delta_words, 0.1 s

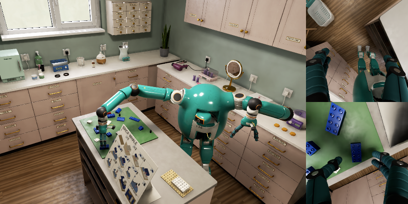R -292 1031 1199, 1 100 -4, 11 -4 -99, 72, tips 0 -45 145, 12 44 146, -12 44 146. L 607 840 1068, 0 100 0, -100 0 8, 126, tips 0 75 145, 12 -74 147, -12 -74 147. Base. Camera 1105, 3 50 86, 100 -5 0

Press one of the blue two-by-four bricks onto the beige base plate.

R left 4 down 6 near 2 tipleft 1 open 1t500500500i500501500m500501500 L right 0
